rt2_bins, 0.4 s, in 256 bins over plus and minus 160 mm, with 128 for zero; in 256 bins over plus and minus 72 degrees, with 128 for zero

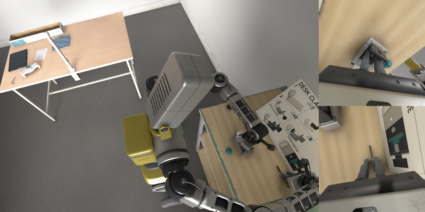R 572 -246 62, -2 42 -91, 100 4 0, 17. L 448 -69 58, 0 0 -100, -89 -45 0, 14. Base. Camera 42 -331 1106, 0 52 -86, 97 -20 -11

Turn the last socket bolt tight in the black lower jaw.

0 128 128 128 128 128 128 216 128 128 128 128 128 111 255 128 128 128
